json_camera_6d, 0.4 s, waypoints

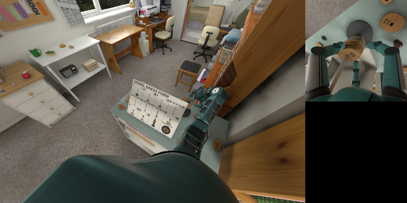R 291 6 768, -27 45 85, -2 88 -47, 65, tips 0 -41 152, 35 20 152, -35 20 152. Base. Head 32 52. Camera 1532, 0 -61 -79
{"arm": {"position": [0.291, 0.006, 0.768], "rotation": [0.963, 0.141, 0.230, -0.016, 0.880, -0.475], "gripper": 0.065, "thumb": [0.000, -0.041, 0.152], "index": [0.035, 0.020, 0.152], "middle": [-0.035, 0.020, 0.152]}, "base": [0.000, 0.000, 0.000], "head": [0.558, 0.910]}

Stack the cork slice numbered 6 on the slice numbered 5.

{"arm": {"position": [0.311, -0.001, 0.740], "rotation": [0.963, 0.141, 0.230, -0.016, 0.880, -0.474], "gripper": 0.069, "thumb": [0.000, -0.043, 0.152], "index": [0.037, 0.022, 0.152], "middle": [-0.037, 0.021, 0.152]}, "base": [0.000, 0.000, 0.000], "head": [0.556, 0.910]}
